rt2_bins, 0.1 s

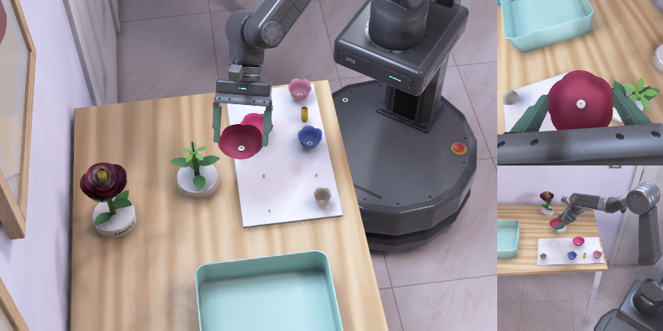R 697 -59 151, 60 27 -75, 42 -91 0, 90. Camera 1585 596 1477, -50 -36 -79, -54 84 -4

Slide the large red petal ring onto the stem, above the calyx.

0 134 117 135 129 129 113 56
